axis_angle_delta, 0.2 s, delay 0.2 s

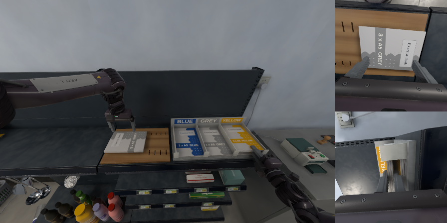R 492 -474 1084, 100 -1 -6, -6 0 -100, 11. L 585 211 1171, 0 1 -100, 4 100 1, 100. Base. Camera 144 -6 1593, 81 -3 -58, -4 -100 0

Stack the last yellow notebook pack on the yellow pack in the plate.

right position: -0.1 0.3 0.1; rotation: 0.01 -0.99 -0.10 0.3; gripper: 0.0
left position: 0.0 0.0 0.0; rotation: -0.08 0.03 -1.00 0.1
base: 0.0 0.0 0.0
